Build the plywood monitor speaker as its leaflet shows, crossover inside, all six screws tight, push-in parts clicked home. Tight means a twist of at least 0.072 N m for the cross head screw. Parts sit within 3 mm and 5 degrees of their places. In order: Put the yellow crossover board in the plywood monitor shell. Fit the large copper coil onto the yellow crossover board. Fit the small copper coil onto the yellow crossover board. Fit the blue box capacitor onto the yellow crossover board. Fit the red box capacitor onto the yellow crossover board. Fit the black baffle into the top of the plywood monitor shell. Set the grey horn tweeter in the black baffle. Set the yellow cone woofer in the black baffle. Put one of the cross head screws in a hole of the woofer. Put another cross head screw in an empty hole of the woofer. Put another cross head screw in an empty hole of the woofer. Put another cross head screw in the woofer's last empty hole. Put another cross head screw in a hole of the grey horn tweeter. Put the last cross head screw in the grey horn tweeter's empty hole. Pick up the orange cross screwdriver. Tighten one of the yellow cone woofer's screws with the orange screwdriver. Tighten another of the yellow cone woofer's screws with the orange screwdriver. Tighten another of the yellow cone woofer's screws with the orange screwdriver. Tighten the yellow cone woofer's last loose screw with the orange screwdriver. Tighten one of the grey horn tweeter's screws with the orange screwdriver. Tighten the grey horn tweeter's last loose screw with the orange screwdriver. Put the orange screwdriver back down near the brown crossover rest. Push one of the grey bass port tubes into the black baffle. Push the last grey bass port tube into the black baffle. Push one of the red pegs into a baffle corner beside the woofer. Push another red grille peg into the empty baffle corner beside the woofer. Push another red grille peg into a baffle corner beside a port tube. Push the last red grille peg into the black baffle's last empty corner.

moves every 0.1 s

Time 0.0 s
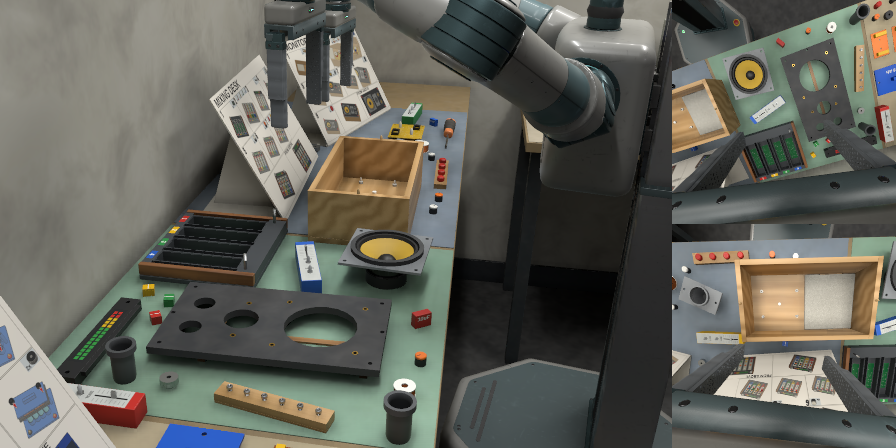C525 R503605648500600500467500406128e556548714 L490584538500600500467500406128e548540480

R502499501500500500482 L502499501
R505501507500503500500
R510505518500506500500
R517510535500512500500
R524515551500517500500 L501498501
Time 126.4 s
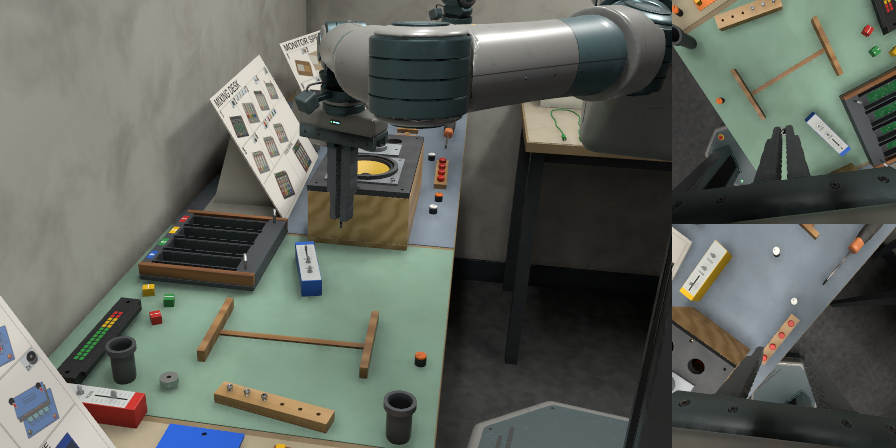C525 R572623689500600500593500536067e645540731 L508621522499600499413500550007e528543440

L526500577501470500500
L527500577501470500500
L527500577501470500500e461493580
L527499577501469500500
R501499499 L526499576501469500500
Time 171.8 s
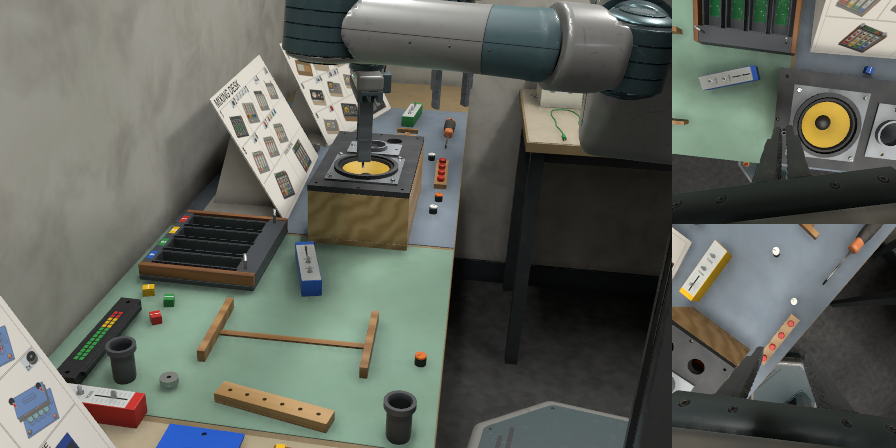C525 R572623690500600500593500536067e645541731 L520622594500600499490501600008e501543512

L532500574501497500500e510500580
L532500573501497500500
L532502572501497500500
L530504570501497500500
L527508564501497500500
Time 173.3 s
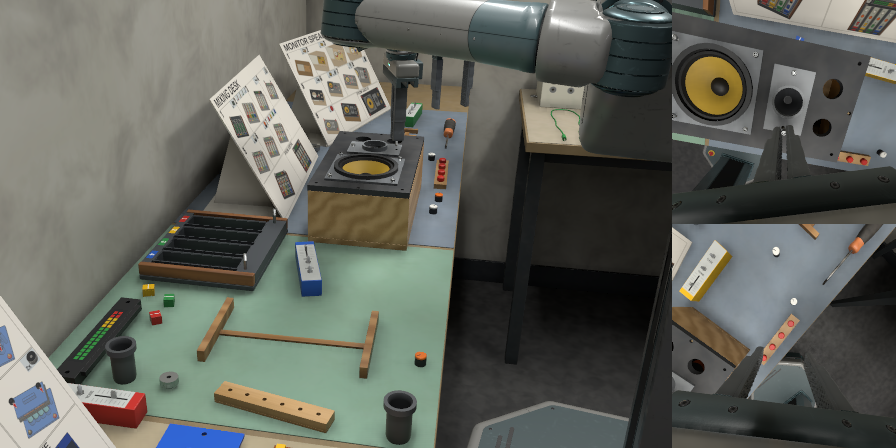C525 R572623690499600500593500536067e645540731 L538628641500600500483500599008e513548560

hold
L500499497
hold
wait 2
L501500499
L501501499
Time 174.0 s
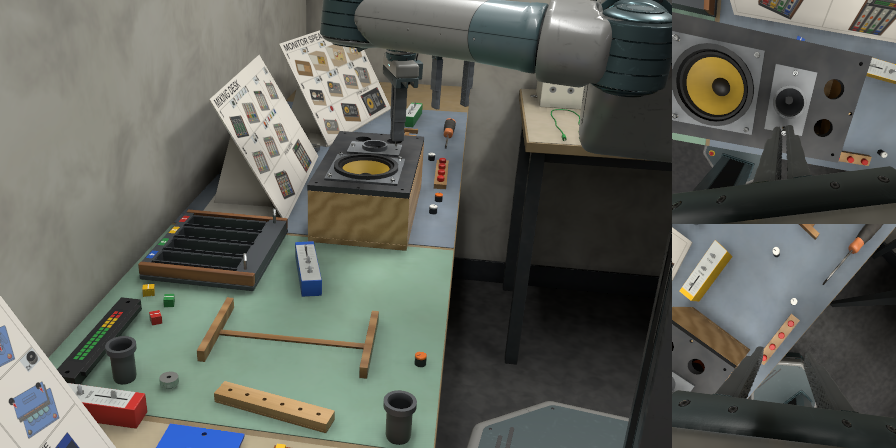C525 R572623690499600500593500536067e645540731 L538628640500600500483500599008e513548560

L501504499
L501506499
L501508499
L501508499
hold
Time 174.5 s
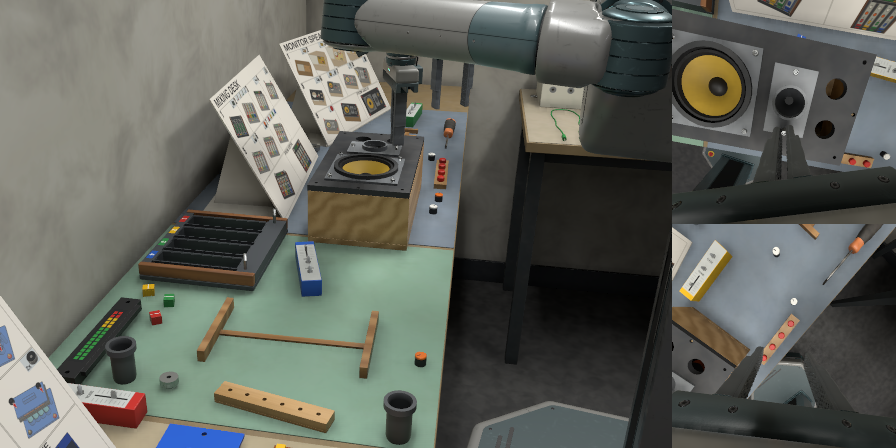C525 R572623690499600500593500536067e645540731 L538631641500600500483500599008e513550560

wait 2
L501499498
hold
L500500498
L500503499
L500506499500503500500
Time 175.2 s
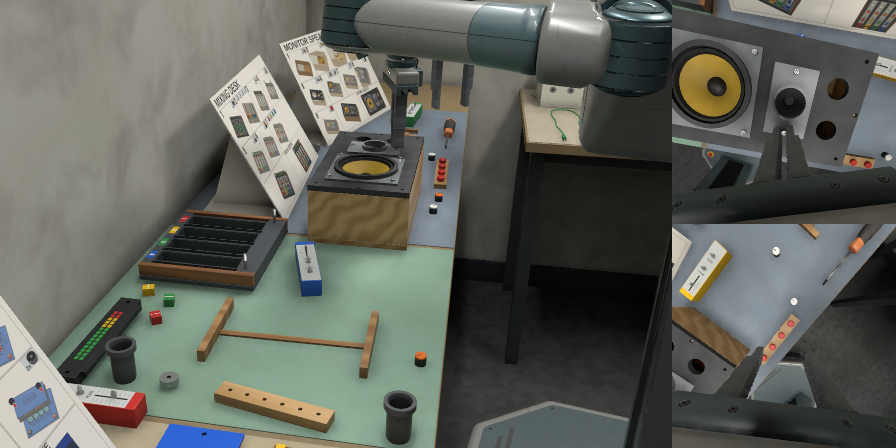C525 R572623689499600500593500536067e645540731 L538632640500600500483500599008e513551560

L501506499500519500500
L501503499500538500500
L501502499500552500500e501502502
L501501499500554500500
L501499499500539500500
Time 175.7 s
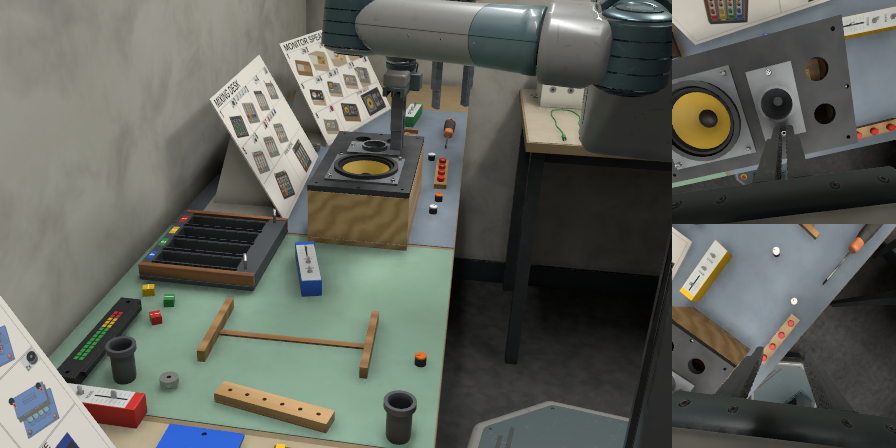C525 R572623689499600500593500536067e645540731 L538633640500600500534500594008e513551560

L501497499
L501496499
hold
hold
R503501508500503500470 L501496499501501500510
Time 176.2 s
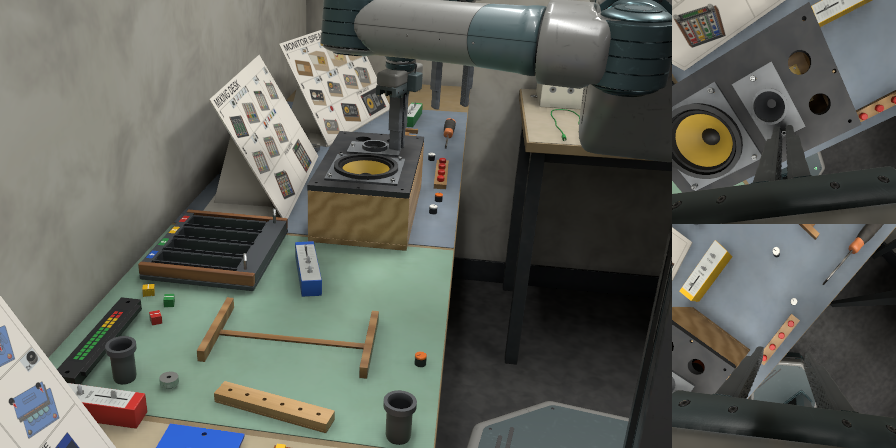C525 R572623690500600500593500536067e645540731 L538633640500600499550501587008e513552560

R505504520500505500500 L501496499501501500505
R508508537500508500500
R510511550500511500500 L501499499500500500500
R512513560500513500500
R513515565501514500500
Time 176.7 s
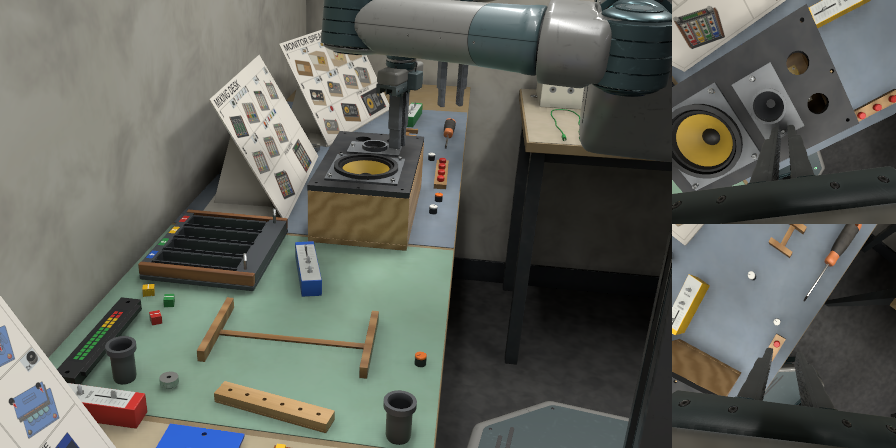C525 R575628709500600499598500522037e655545731 L538632641500600500550500586013e513551560

R514515567501515500500
R513515568501515500500 L500498498
R513516568501515500500 L500489498
R513517568501515500500 L501478499
R513519568501515500500e497502500 L501471499
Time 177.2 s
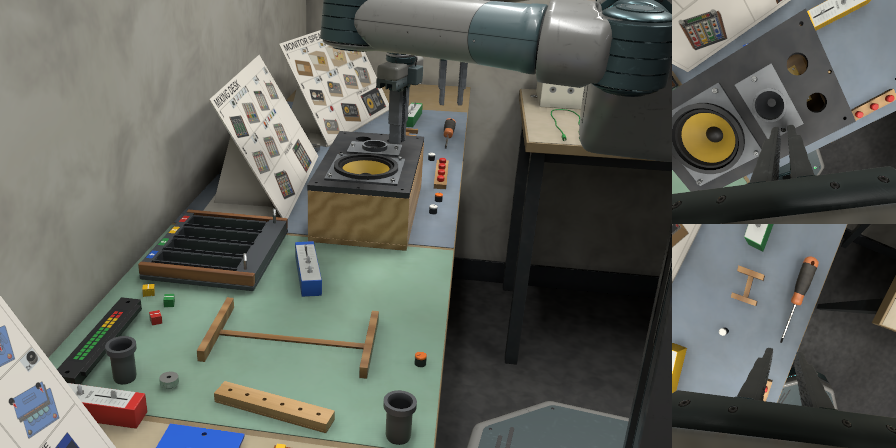C525 R580636739500600499600500499037e662549731 L538628641500600500550500586013e513550560

R513521566501514500500e492500500 L501471499
R512525560502513500500e486500502 L501480498
R510528551502511500500
R506527536502508500500
R504524521
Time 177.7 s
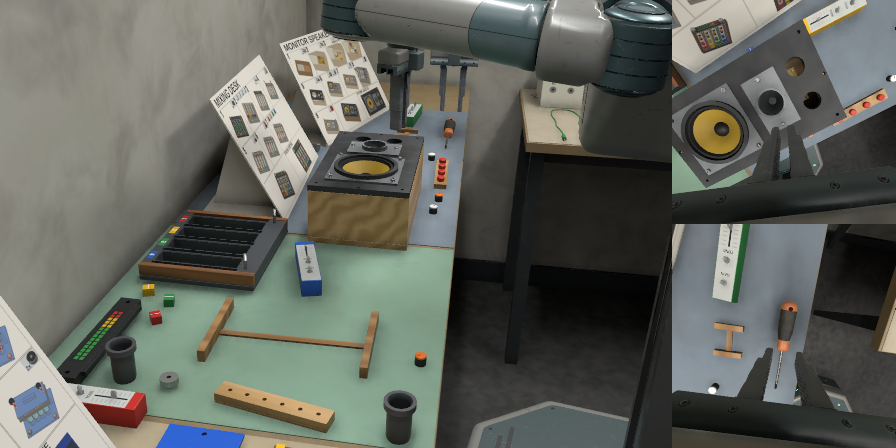C525 R583646760500600499599499483037e658550731 L538622641500600500550500586013e513545559

R502515509
R501507502
hold
hold
hold
L500499499
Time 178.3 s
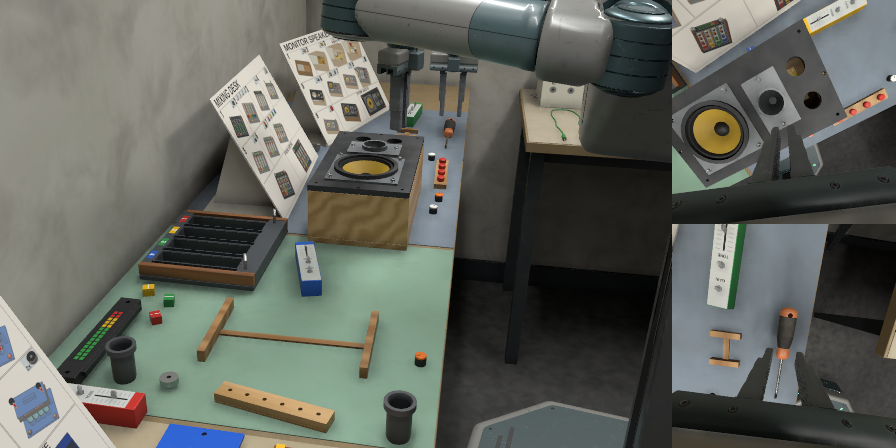C525 R583650763500600500598500482037e656551731 L538622641500600500550500586013e513545559

R500498498
R500497497
hold
hold
hold
R500509498
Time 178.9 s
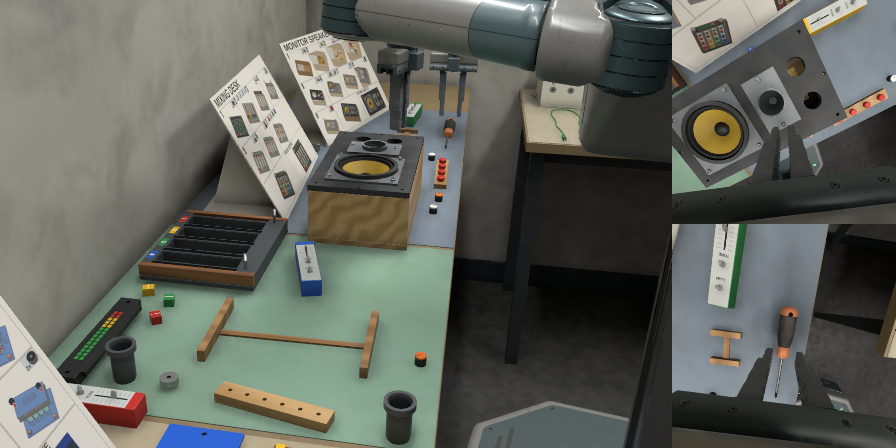C525 R583650763500600500598500482037e657551731 L538622641500600500550500586013e513545559

R500519497
R500527497
R500528498
R500524498
R501519498
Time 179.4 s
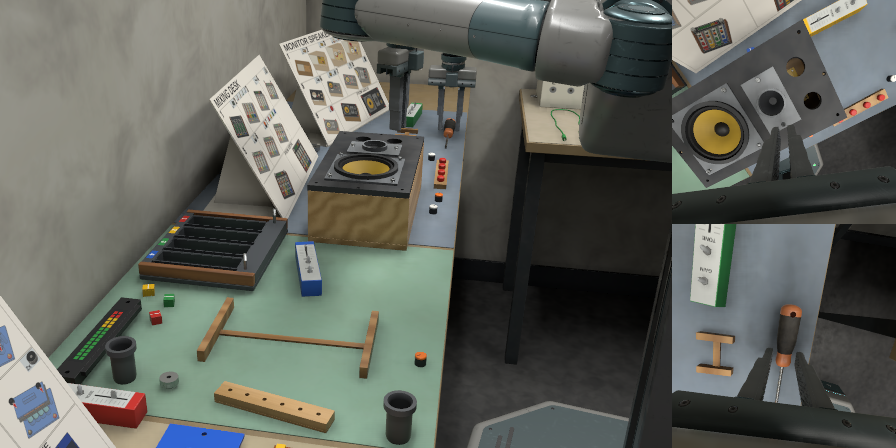C525 R583661762500600500598499482037e652553731 L538622641500600500550500586013e513545559

R501510499
hold
hold
R500499498500499501463
hold
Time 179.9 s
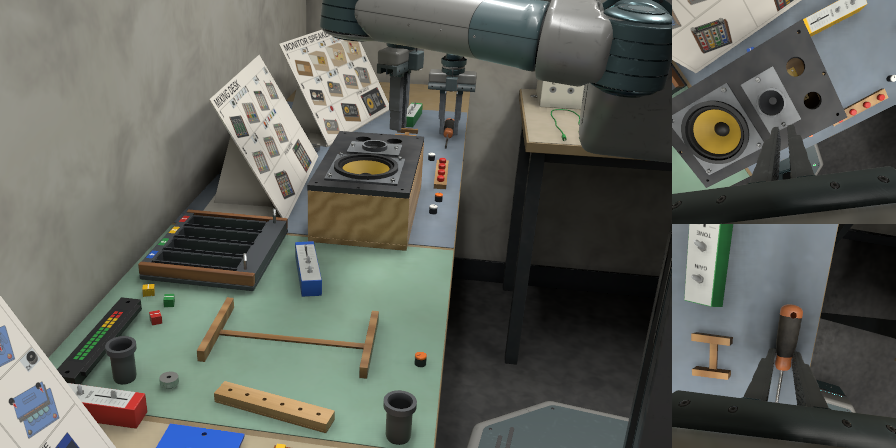C525 R583664762500600500598500482027e652554731 L538622641500600500550500586013e513545559

R501499499500500500500
hold
hold
hold
R501487499 L499495493498492501540
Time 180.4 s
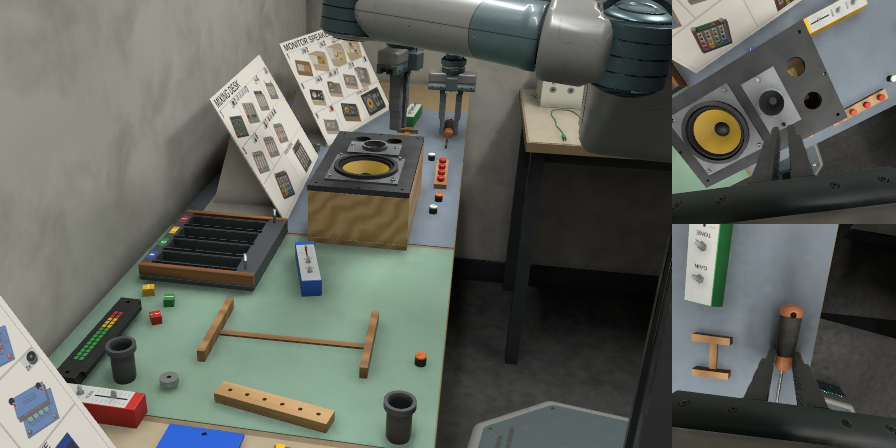C525 R583664762500600500598500482027e652554731 L538622640500600500550500587015e513545559

R500474497500499500500 L497490487496482502540e501489500
R498455491501496500500 L494484478494470503526e500482497
R494443483502491500500 L492479471492461503500e500479496
R489439469504483500500 L491475466489454502500e499478492
R483443457506476499500 L490474465488450500500e498481490
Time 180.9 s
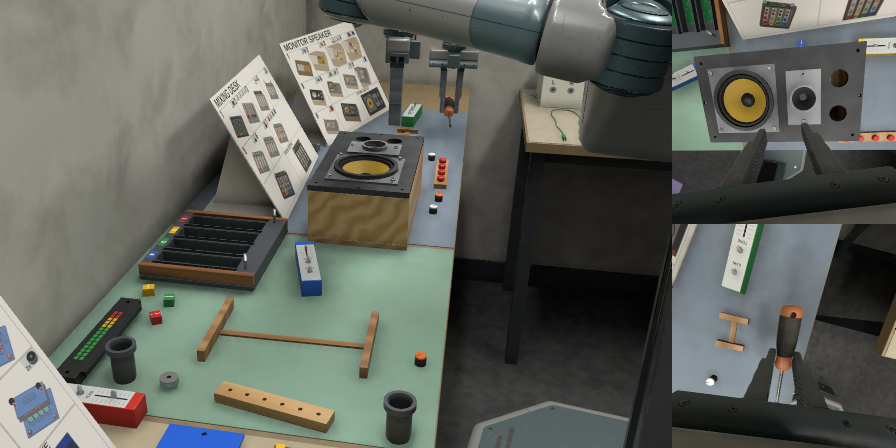C525 R581644756499600503600501495027e659551731 L535614630500599488501512599056e512538557

R478451446508469500500 L491473465487448498500e496485486
R475459439508465500500 L492473465488448497500e494486482
R472466434508462502500 L494473465488448495500e492488476
R471471431508461503500 L495472466489449493500e490489470
R471475429508460504500 L495473467490449491500e488492463
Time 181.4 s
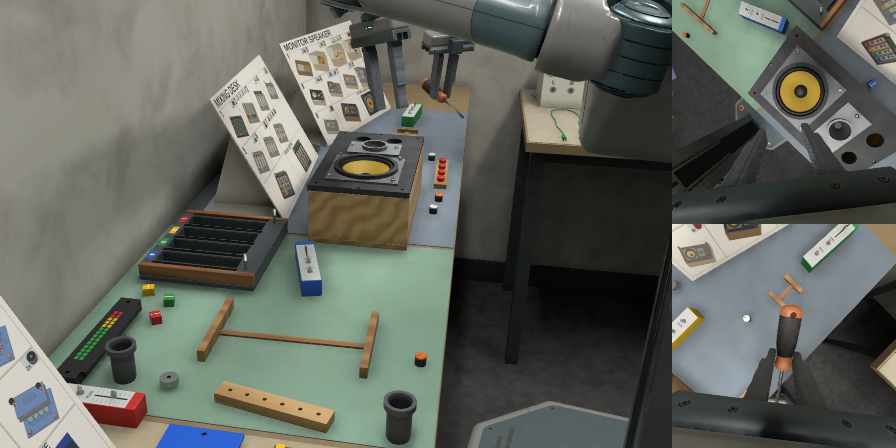C525 R570628729492599515588500547027e659547731 L532603616521595479433530568056e509531547

R470477428507459505500 L494472469492449490500e487492455
R469477427507459506500 L494472470494448489500
R468477426506459507500 L494472472495448489500
R468477426505460508500 L494472473497449488500e490496432
R469477425504460508500 L493472474499449487500e494495425
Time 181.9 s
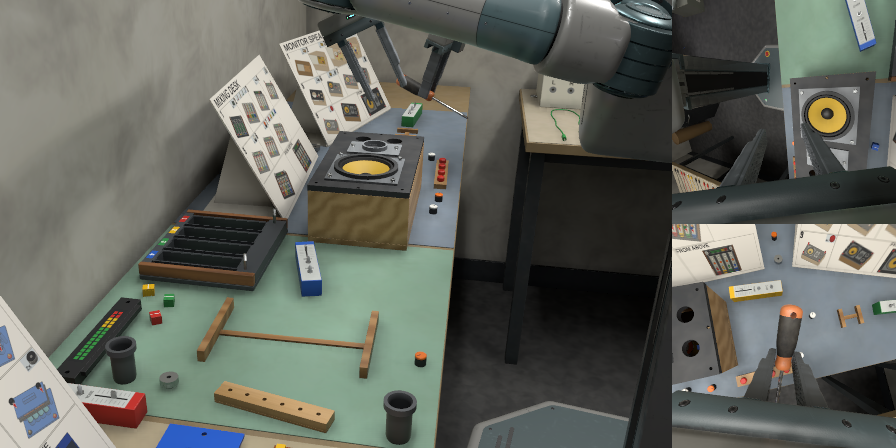C525 R557619698473595514545499589027e649543731 L529591604546589500411546502056e504528522

R469477425503460509500 L492472475501449487500
R469477424502459509500 L491471476503448487500
R469477423500459510500 L489471476505448488500e511497410
R470477422499459510500 L487471476507449489500e518496409
R471477421498460510500 L486473477508451490500e525493413
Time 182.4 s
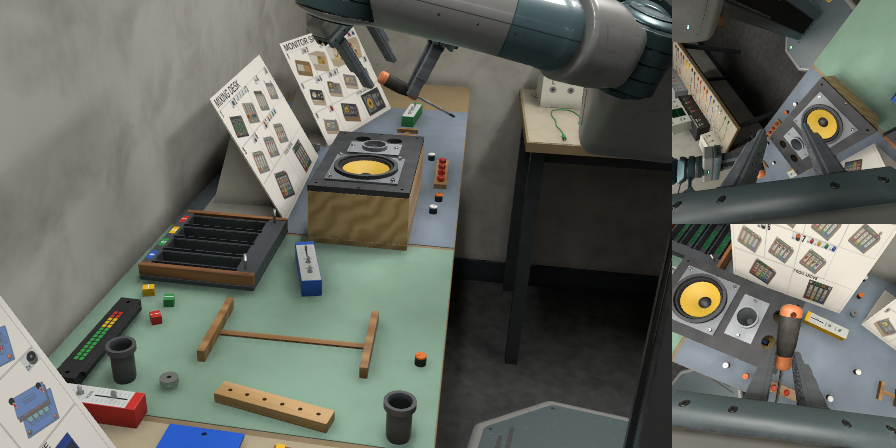C525 R545609665457590495486499599027e634537730 L525580594544579543443562446056e508525484

R472476421497460510500 L486474478509455492500
R472476421496459509500e455488489 L488478482508463494500
R472476422494459509500e454490487 L491483486506473496500
R473476422493459508500e450492484 L495490492504484498500
R474476423492460508500e448495481
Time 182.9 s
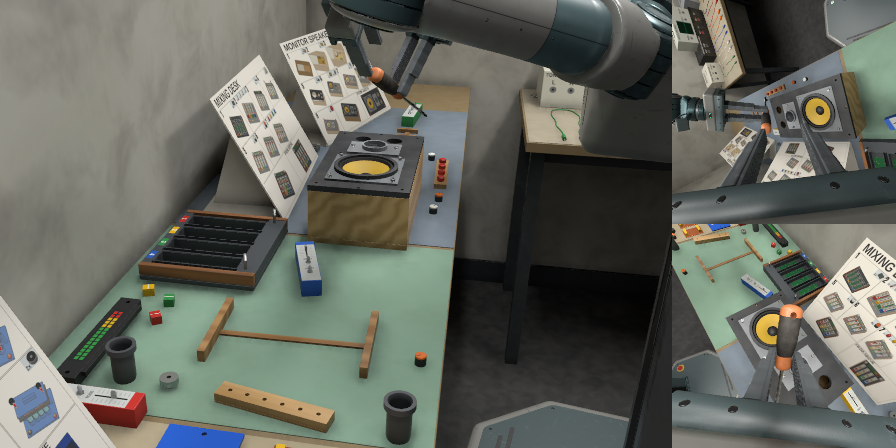C525 R535600634458584466437500577027e615532724 L520572587525571566475571434056e519522459

R476477426492462507500
R478478431492465506500
R483482444492471504500
R488485458494478503500
R494491476496488502500
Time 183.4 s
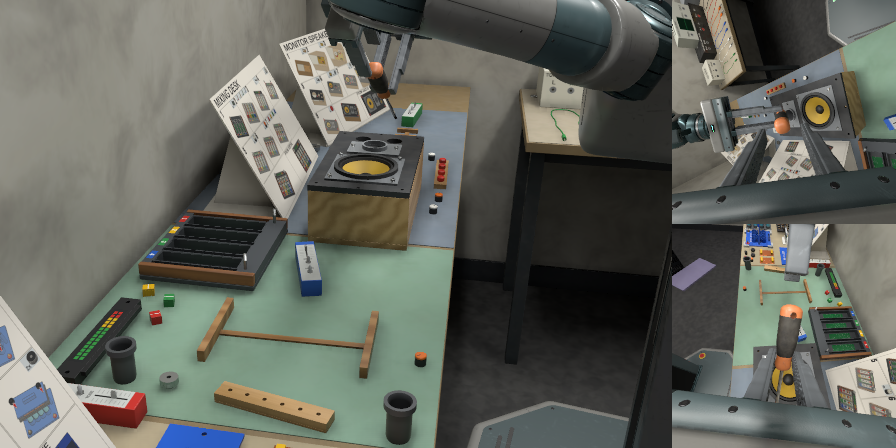C525 R527592606477577440407500536027e594534715 L520572587524570567476571434056e520522458

R498495489
R501498497499499501500
hold
hold
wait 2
R501500501 L501500501
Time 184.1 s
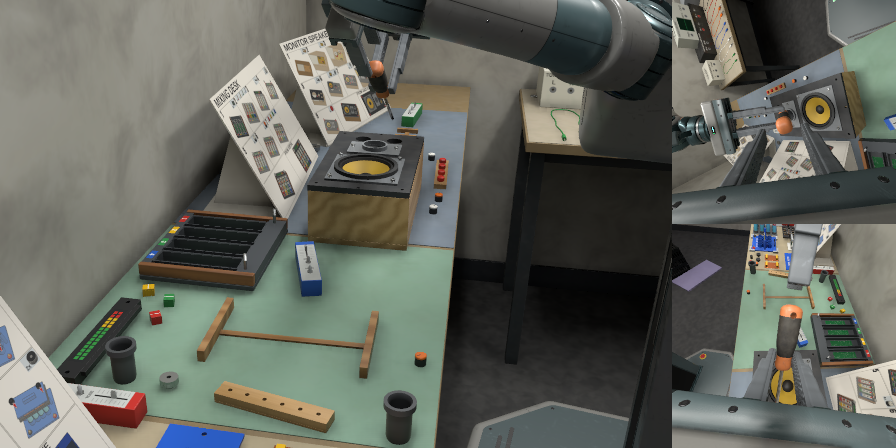C525 R526591604478576438406500534027e592535714 L520572587524570567476571434056e520522458

R501500502
hold
hold
hold
hold
L504506506
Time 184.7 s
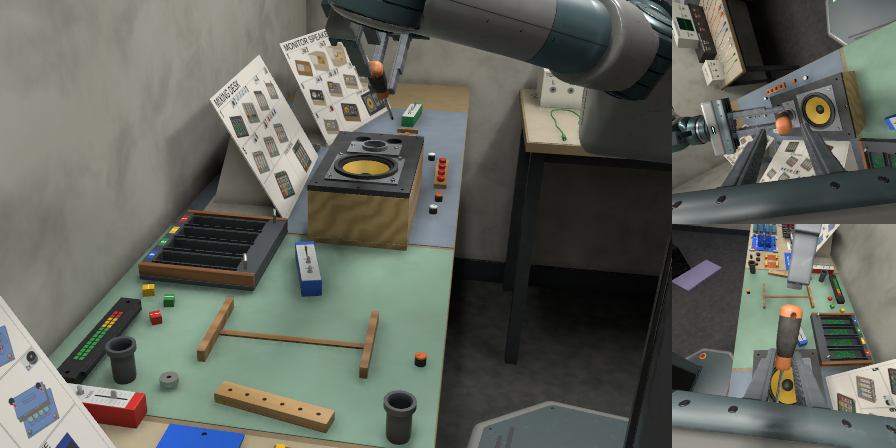C525 R526592605478576438406500534027e592535714 L520572587524570567476571434056e520522459

L507512513
L509519520
L510522522
L510523522
L510522520
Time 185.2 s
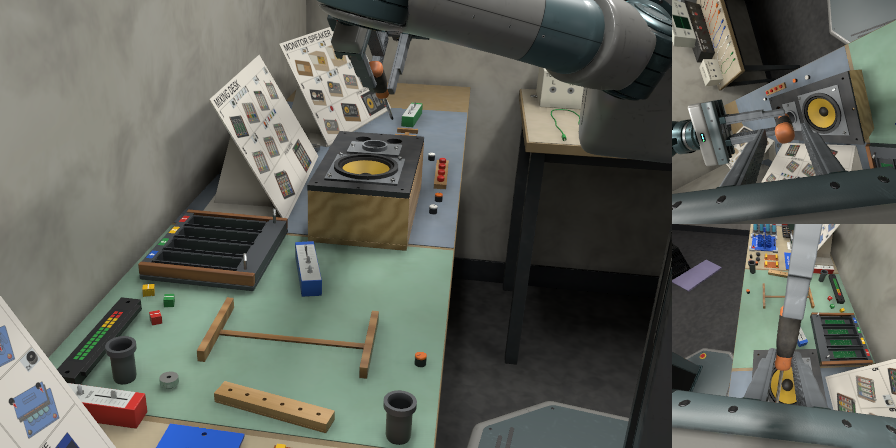C525 R526592605478576438406500534027e592535714 L523580595524571567476571434056e516523466

L508517517
L507512512
L504507507
hold
hold
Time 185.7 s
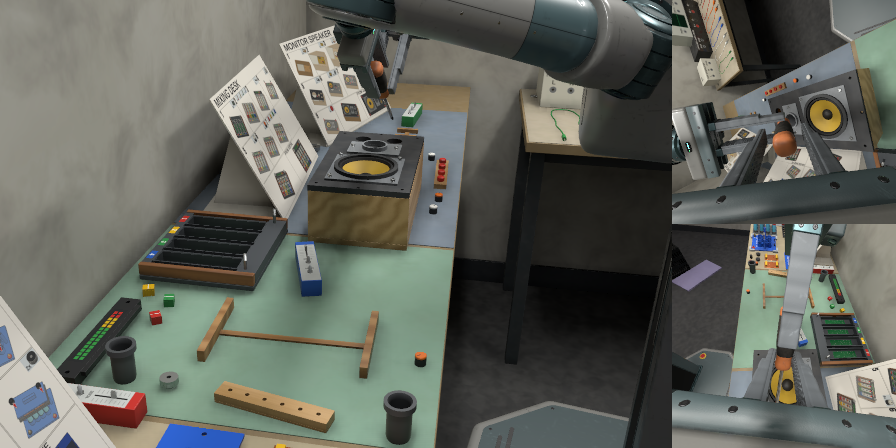C525 R526592605478576438406500534027e592535714 L525586600524571567476571434056e513524471

L501499499500500500460
L501499499500500500460
L501499500500500500461
hold
hold
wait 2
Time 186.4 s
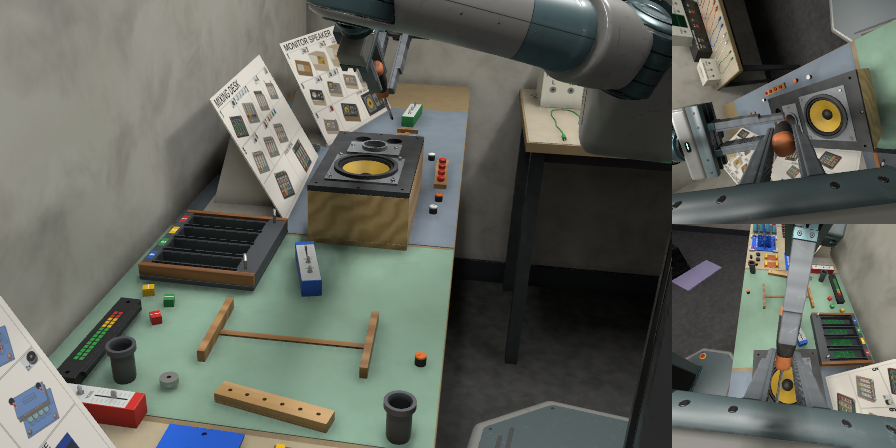C525 R526592605478576438406500534027e592535714 L525586600524571567476571434029e513524471

R502499499500500500519
hold
hold
hold
R501497502
R505487510e510495505
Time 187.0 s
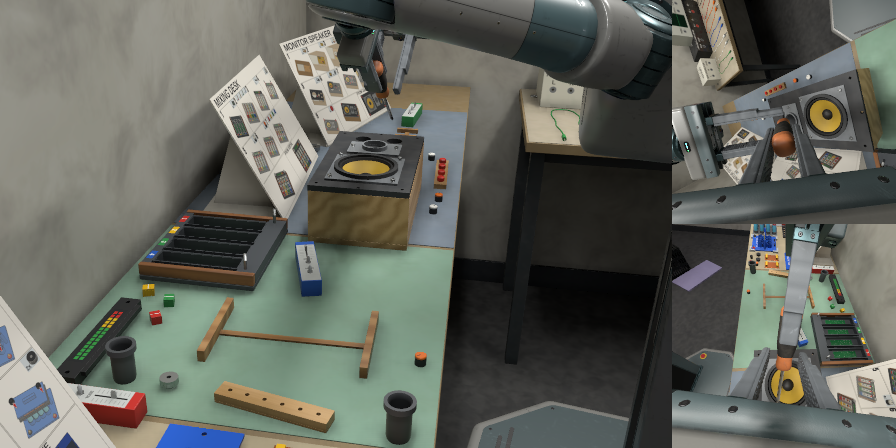C525 R526591605478576438406500534046e592535714 L525586600524571567476571434029e513524471

R509474520e520490509
R512465528
R514463530 L502499500499498500500
R514472527503499499500 L498500502496490501500e505474509
R514484524507499497500 L494501504493481502500
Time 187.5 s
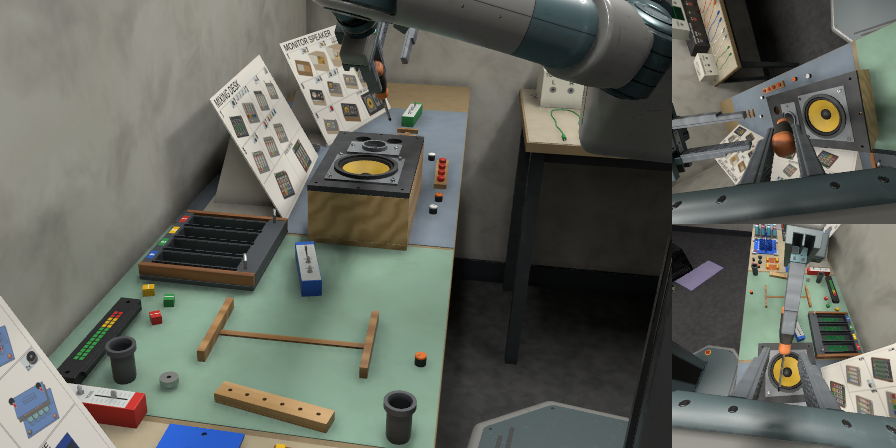C525 R530579615478576439406500534046e603531719 L524586600522572566479570432029e513521472

R516498523510500496500 L492500506491474502500
R518508525511500495500 L492501505489471502500
R519514526512500495500 L492500505489470501500e531420552
R519517528513500495500 L491501504488468500500e531430556
R520521531514500495500 L490501504487464498500e520456553
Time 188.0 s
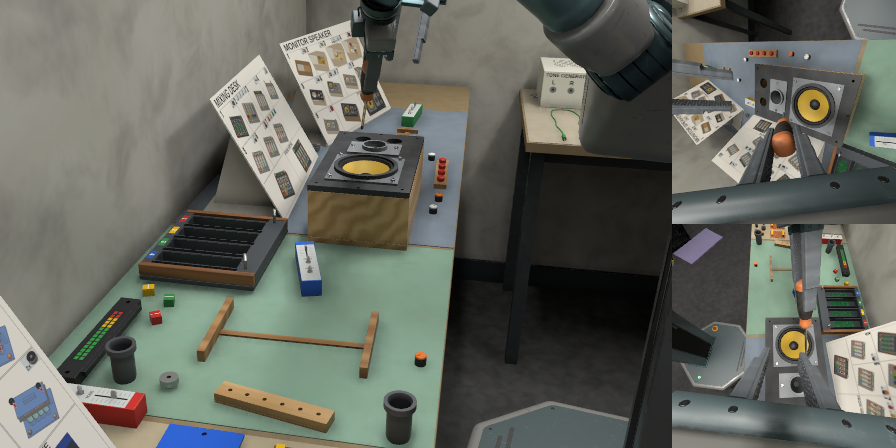C525 R538583628483587454406500534046e608527720 L520587603492583556513556418029e523490489

R522525534516500494500 L490502503486460497500e505483548
R525528537517500493500 L490501504486456495500e502492552
R528533544520500492500e507494501 L489502505485449491500e508488563
R531536548522500491500 L491501505485444487500e514486570
R531534546521500492500 L495501506487444485500e516488566
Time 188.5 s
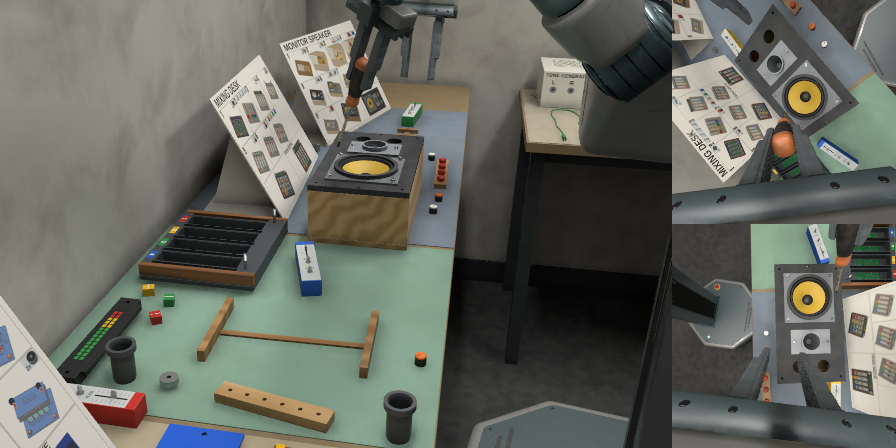C525 R547595644492597476406500534046e612525722 L515588605475594525567535435029e527482514

R527529540519500493500 L497501506489447485500e519489559
R522524532516500494500 L498501506492449483500e530483558
R517519525513500495500 L498500507495449482500e538480558
R513512517509500497500 L498499509498453484500e536484551
L499498509501462488500e527491538
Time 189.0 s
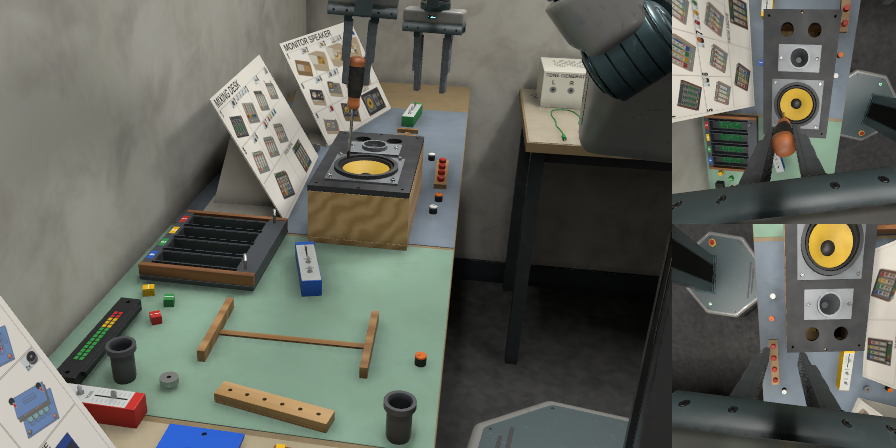C525 R556606660499600499406500534046e613525722 L514589609495600499600505508029e539475539

L500498506502475492500e516496524
L500498502e507499512
Le501502505
L500499498500499500500
hold
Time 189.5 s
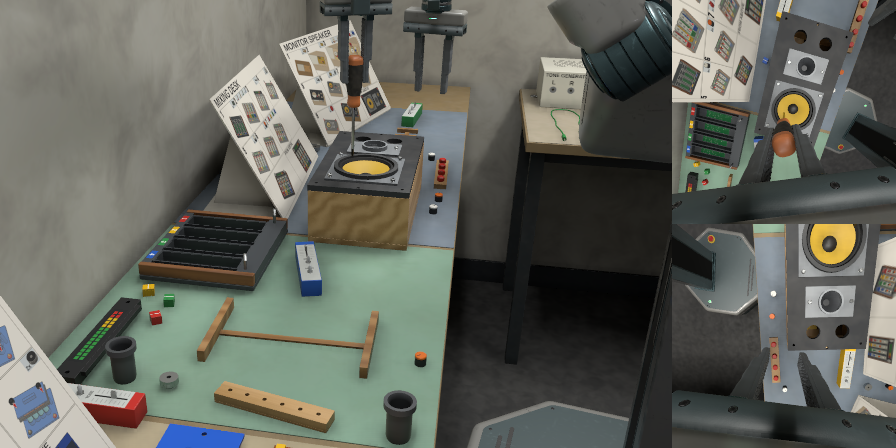C525 R557606660500600500406500534046e613525722 L513589610500600500597500524029e543474545

hold
hold
hold
R500499497 L502499497
hold
hold
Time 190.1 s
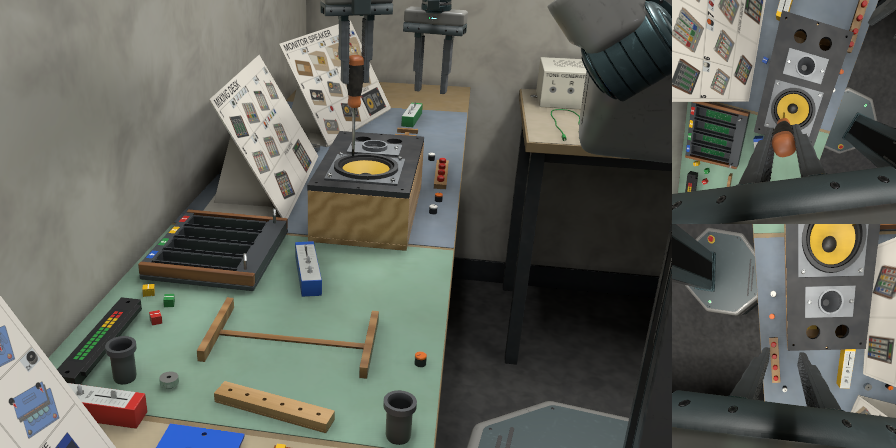C525 R556606660500600500406500534046e613525722 L514589610500600500597500524029e543473545

hold
L499499497
L494501492
L487503485e485507489
L479506477e479510481
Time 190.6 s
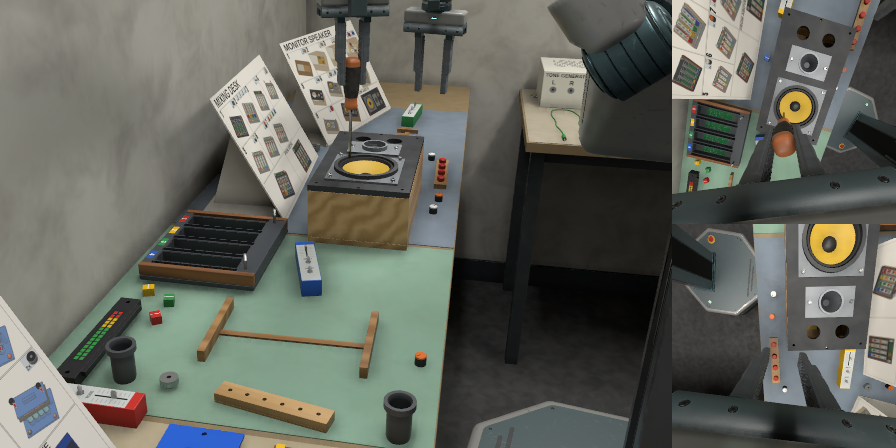C525 R557606660499600500406500534046e613525722 L512589608500600500597500524029e542474543

L473507472e474513475
R501499498 L474507473e476514476
L480505479500499500500e481512482
L489503487
hold
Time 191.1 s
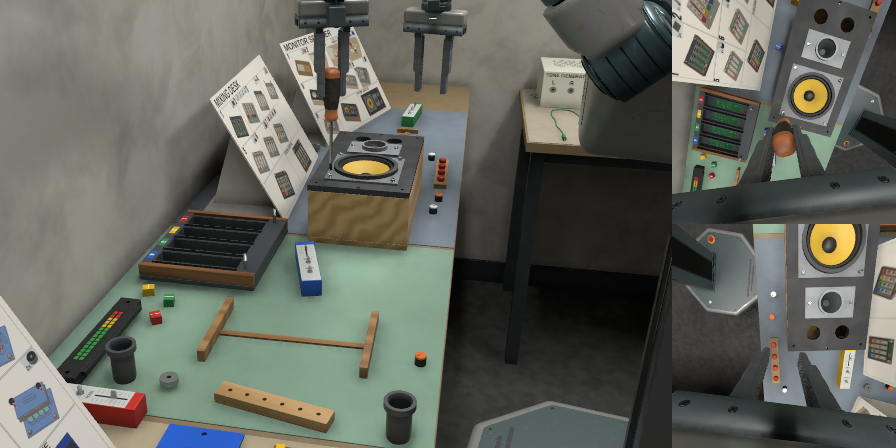C525 R556606660500600500406500534046e613525722 L502593598500600500597500524029e534478534

hold
hold
hold
hold
hold
L500498499
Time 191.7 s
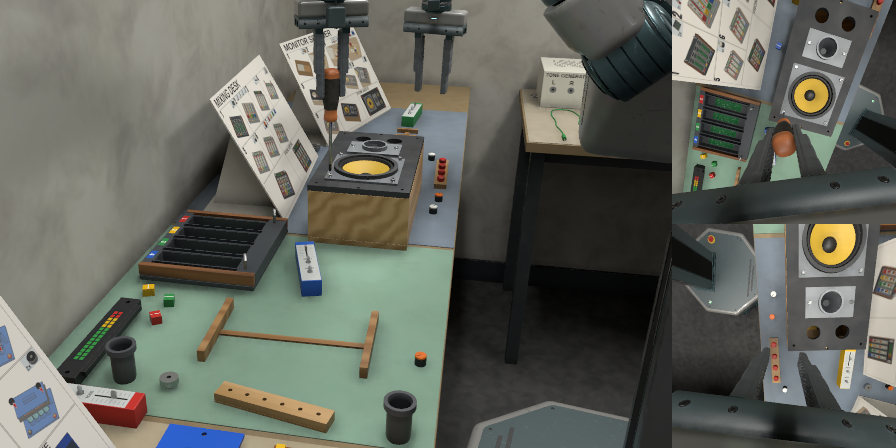C525 R557606660500600500406500534046e613525722 L502593598500600500597500525029e534478533

hold
hold
hold
L500502498
L500505498
L500508498
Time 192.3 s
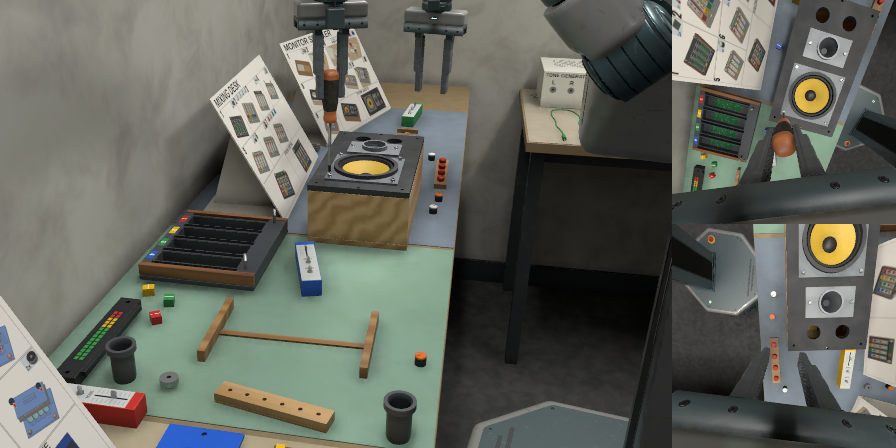C525 R557606660500600500406500534046e613525722 L502594598500600500597500525029e533479534

L501508498
hold
hold
hold
hold
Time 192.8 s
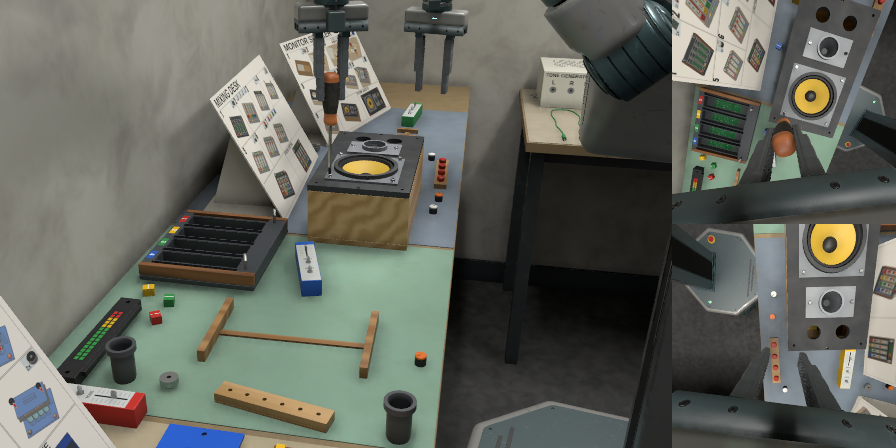C525 R557606660499600500406500534046e613525722 L502594598500600500597500524029e533479534

hold
L500504498500504500500
L501504498500522500500e483515489
L501504498500544500500e469528477
L500504497500559500500e462537471
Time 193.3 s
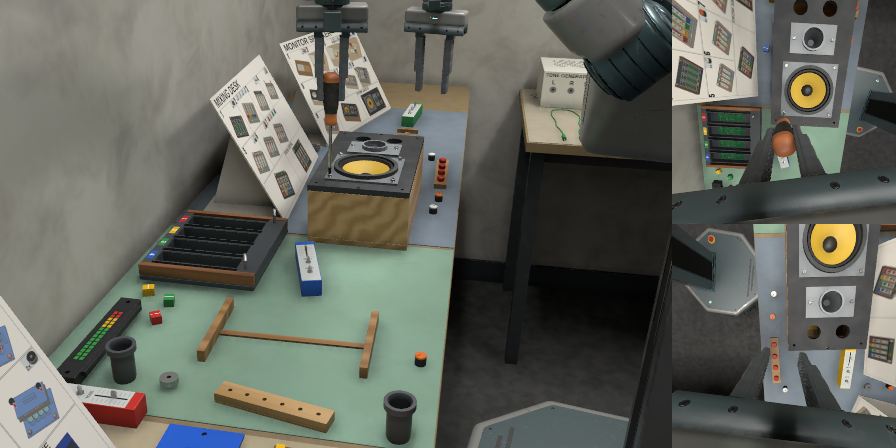C525 R557606660499600500406500534046e613526722 L502595598499600500600501503029e529482530

L500503497500565499500e460543469
L499503497500567499500e463544473
L500502497500567499500
L500502498500567499500
L500502498500567500500e483528491
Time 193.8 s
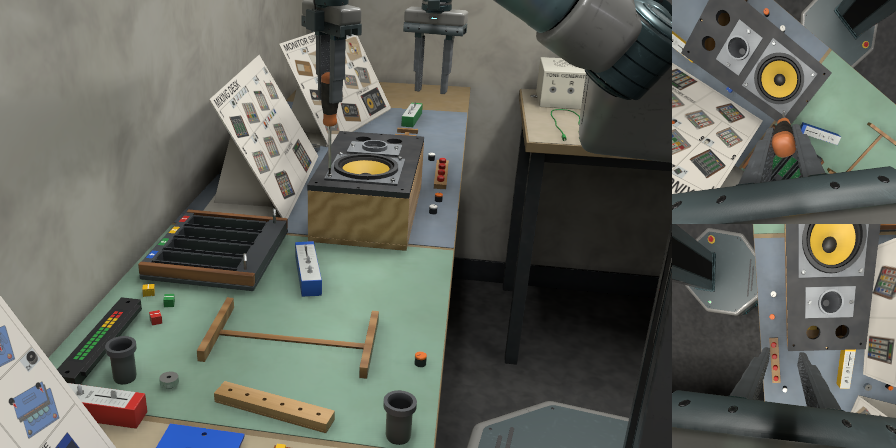C525 R557606660499600500406500534046e613525722 L502595598500600500558500418029e516497519

L501502498500567500500
L501502498500567500500e488523494
L501502498499567500500
L500502498499568500500
L500502497499568500500e489523497
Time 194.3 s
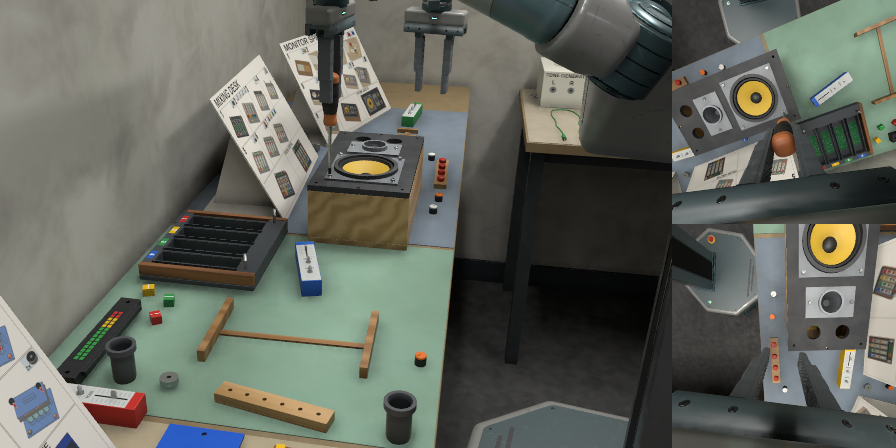C525 R557606660499600500406500534046e613525722 L502595598500600500453500412029e511506515

L500502497499568500500
L501502497499567500500e492519499
L501502497499567500500
L500502497499567500500e493518500
L500502497499567500500
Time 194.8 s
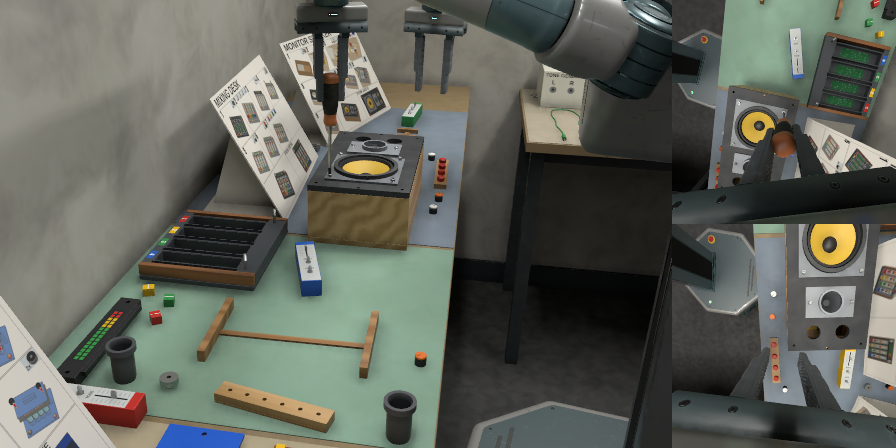C525 R557606660499600500406500534046e613525722 L502595598500600501400500492029e508514513

L500502497499567500500e494517501
L500502497499567501500
L500502497499568501500e495516502
L500502498499568501500
L500502498499567501500e496514503
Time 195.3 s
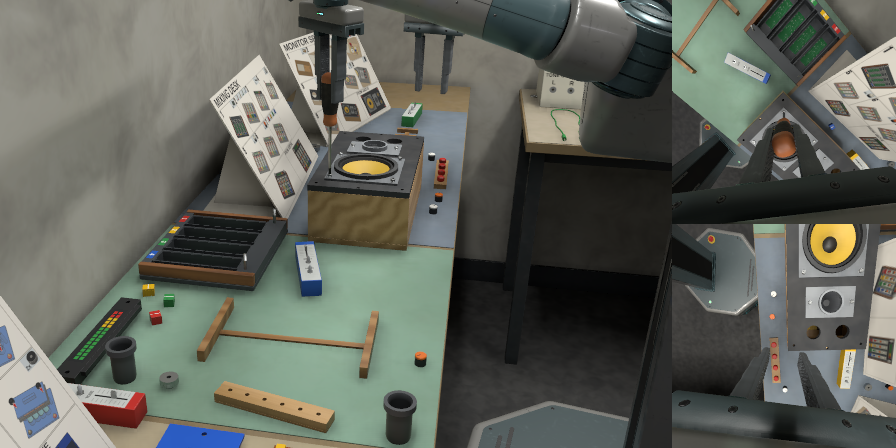C525 R557606660499600500406500534046e613525722 L502595598500600501439500579029e506521512

L500502497499567501500
L500502497499567501500e497512502
L500502497500568501500
L500502497499567501500e497512502
L500502498499567501500
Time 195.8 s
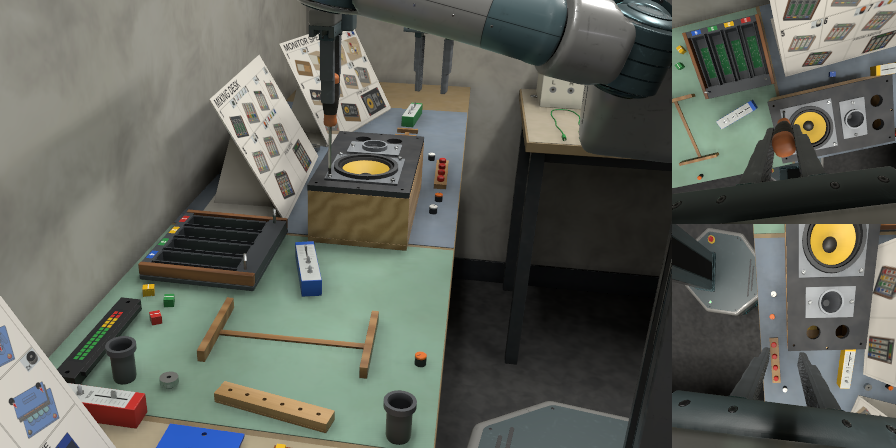C525 R557606660499600500406500534046e613525722 L502595598500600501534499594029e504526512

L500502498499567501500e497512503
L500502498499568500500
L500502498500568500500e498511501
L500502498500564500500
L500502498500545500500
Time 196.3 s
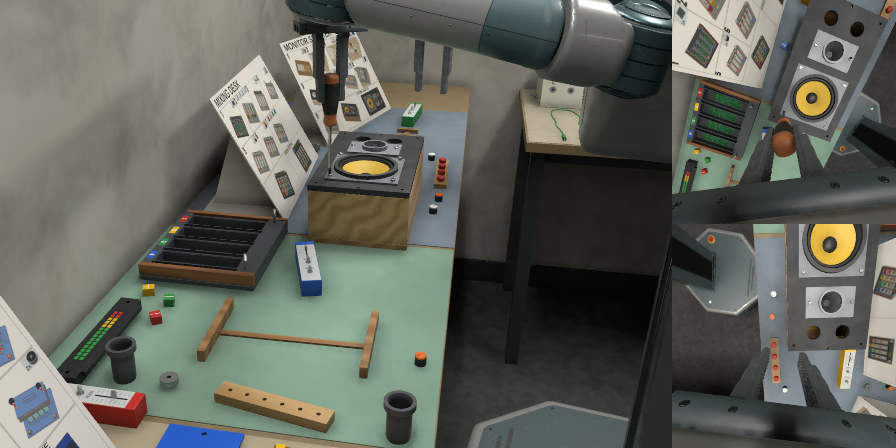C525 R557606660500600500406500534046e613526722 L502595598500600500597500525029e503530513

hold
hold
hold
hold
L501490498
L501480498500497500500
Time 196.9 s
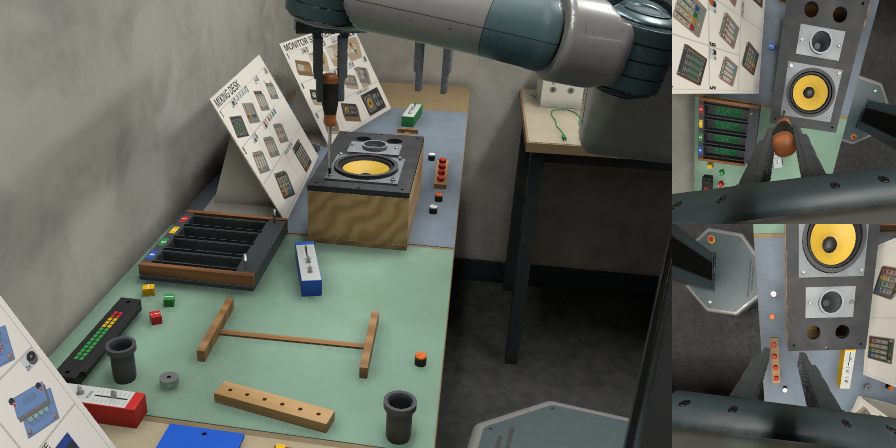C525 R557606660500600500406500534046e613526722 L502595598500600500599500513029e503531512

L501479498500478500500e503485502
L501487498500457501500e503485502
L501495498500441500500e503487502
L501498499500436500500e503489502
L500499499500434500500
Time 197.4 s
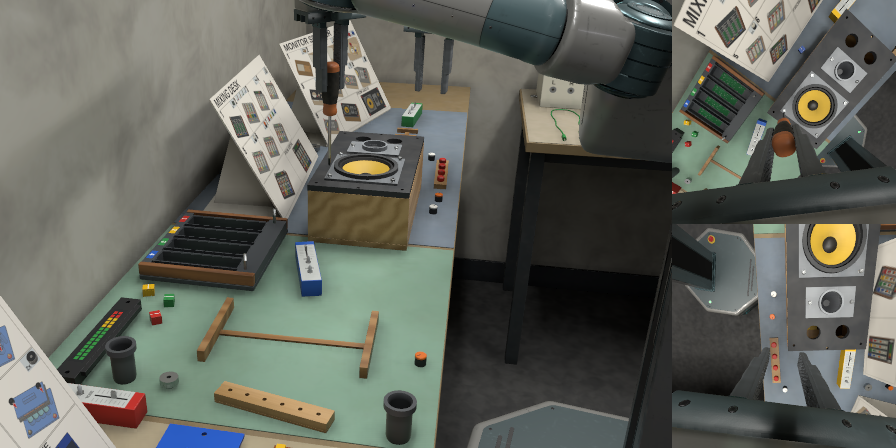C525 R557606660500600500406500534046e613525722 L502590598500600500581500559029e504525512

L501499499500434500500e503489502
L501499499500433500500
L501498499500433500500e504487501
L501499498500433500500
L501498499500433500500
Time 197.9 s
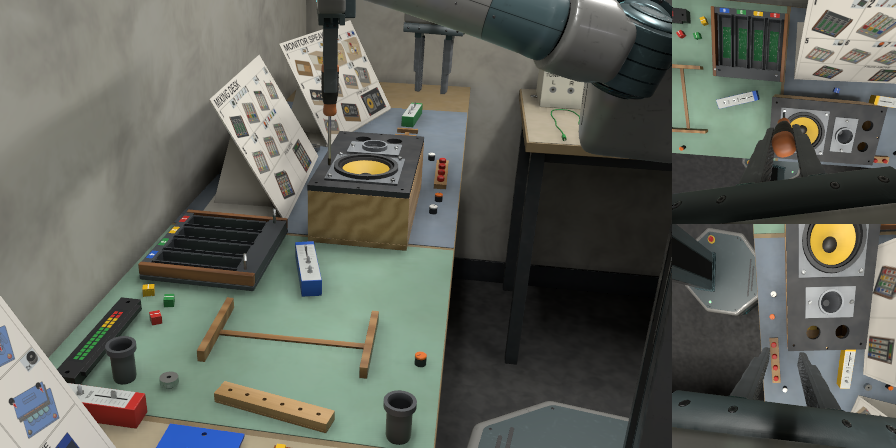C525 R557606660500600500406500534046e613525722 L502590598500600500484500599029e506520513

L501499499500434500500e504487502
L501499499500434500500
L501499498500433500500e506484503
L501499498500433500500
L501498499500433500500e507484504
